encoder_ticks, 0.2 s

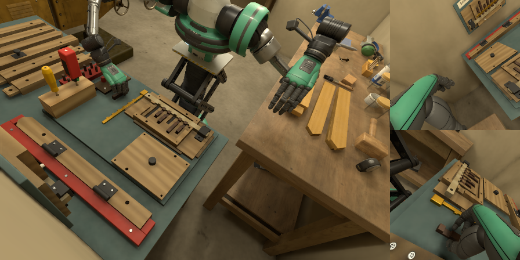R joints 81 61 -94 105 112 -54 -56, 418 -151 839, -7 0 -100, 3 100 0, 12, tips 15 28 125, 15 65 125, 7 44 74, -10 40 66, -21 39 60. L joints -5 63 66 127 84 -111 12, 314 441 1141, 0 0 -100, -100 1 0, 96, tips 15 12 123, 21 -106 124, 4 -106 125, -13 -107 122, -28 -104 102. Torso joints 251. Base. Camera 907 410 1515, -61 -20 -77, -54 82 21
2969,2745,982,3246,3319,1439,1405,12,15,28,125,15,65,125,7,44,74,-10,40,66,-21,39,60,1989,2763,2797,3487,3002,787,2184,96,15,12,123,21,-106,124,4,-106,125,-13,-107,122,-28,-104,102,251,0,0,2048

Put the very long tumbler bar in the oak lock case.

2969,2745,983,3246,3319,1439,1405,6,15,33,125,15,61,125,6,44,74,-10,41,66,-21,39,60,1989,2763,2797,3487,3002,787,2184,96,15,12,123,21,-106,124,4,-106,125,-13,-107,122,-28,-104,102,251,0,0,2048
